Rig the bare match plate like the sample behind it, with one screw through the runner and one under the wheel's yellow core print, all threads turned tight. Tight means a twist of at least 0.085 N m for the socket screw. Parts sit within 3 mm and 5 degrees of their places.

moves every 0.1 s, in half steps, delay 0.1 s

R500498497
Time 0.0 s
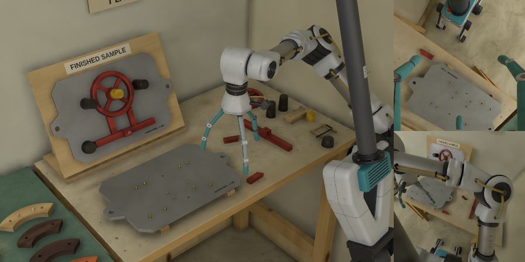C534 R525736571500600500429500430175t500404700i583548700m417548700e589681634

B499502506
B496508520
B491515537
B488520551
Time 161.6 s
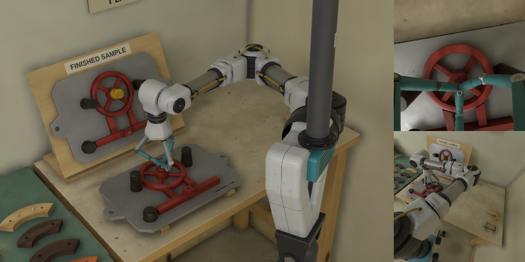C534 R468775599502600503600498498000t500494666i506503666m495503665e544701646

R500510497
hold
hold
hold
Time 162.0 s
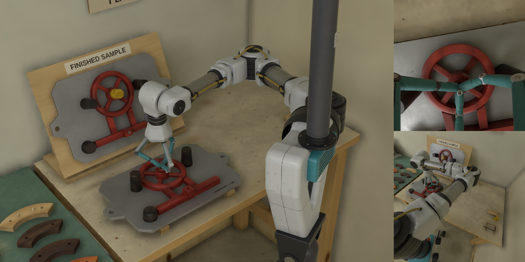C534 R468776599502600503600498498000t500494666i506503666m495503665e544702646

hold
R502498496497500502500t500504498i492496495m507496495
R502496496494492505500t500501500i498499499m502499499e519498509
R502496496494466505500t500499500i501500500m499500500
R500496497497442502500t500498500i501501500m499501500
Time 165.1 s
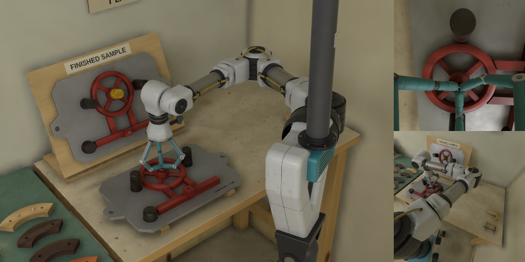C534 R468776599500600500500500400004t500491667i507504666m492504666e546703647

R502500496501646502500
R502500496501646502500
R502498496501646502500e503504500
R500498497498646501500
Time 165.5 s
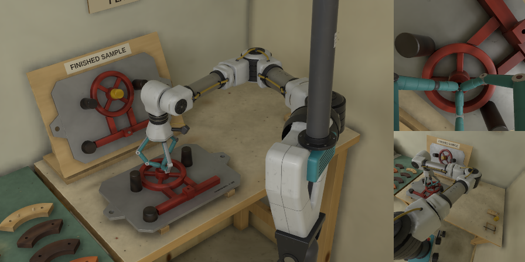C534 R468776599500600501428500430005t500491667i507505666m492505666e546704646

R500498497498646501500
R500498497498646501500
R500500497501646502500e504506502
R500500497500646500500
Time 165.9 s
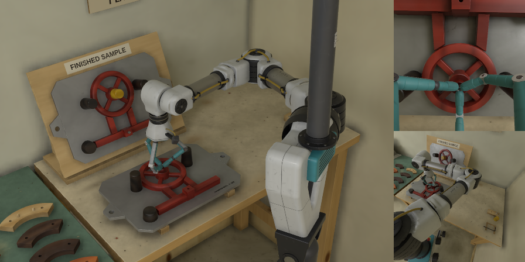C534 R468776599500600500400500503005t500491667i507505666m492505666e547706646

R502498496500646500500
R500498497500646500500
R500498497500646500500e503506500
R500498497501646502500
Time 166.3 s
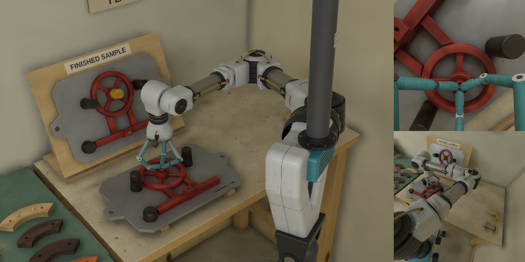C534 R468776599500600500433500574005t500491666i507505666m492505666e546707646

R500498497501646502500
R502498496501638502500
R502498496500600500500e507506503
R502498496500558500500
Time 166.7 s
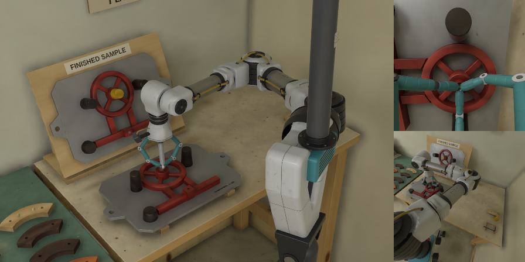C534 R468776599500600501504499600005t500491666i508505666m493505666e546708646

Rt500503499i496497498
hold
hold
hold
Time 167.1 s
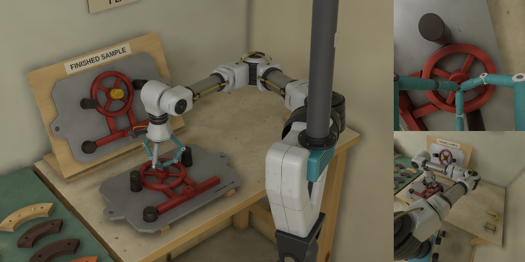C534 R468776599500600500521500598005t500491667i508505667m493505666e546708646

R500498497t500502499i497498499m502498499
R500498497500490500500t500501500i499499500m501499500
R500498497500454500500t500499500i501500500m499500500
R500498497500412500500t500499500i501501500m499501500
R500500497500378500500t500498500i502501500m498501500e505492504
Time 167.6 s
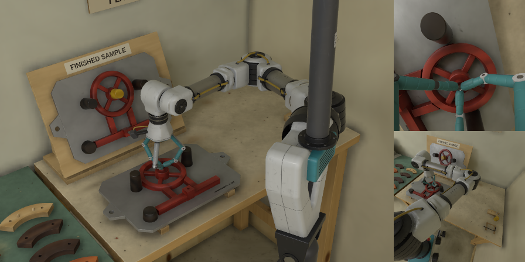C534 R468776599500600500501500600007t500490667i509505667m492505667e546708646

R500500497500362500500t500498500
R502498499500354500500
R502496499500352500500
R500496497500352500500e504490502
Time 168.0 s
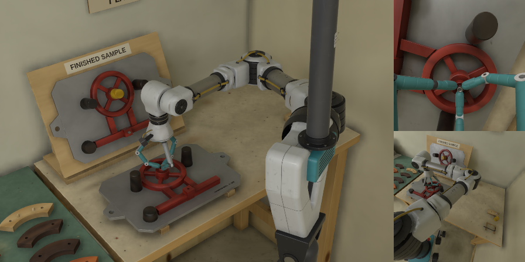C534 R468777599500600500431500572010t500488667i510506667m491506667e547706646

R500496497502352499500
R500498497502352499500t500499500m499500500
R500498497502350499500
R500498497500350500500e504494502
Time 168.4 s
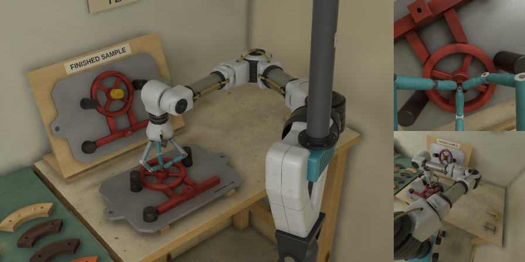C534 R468776599500600500400500499011t500488667i510506667m490506667e546705646

R500498497500350500500
R500498497500352500500
R500498497502352499500
R500498497502352499500e501492502
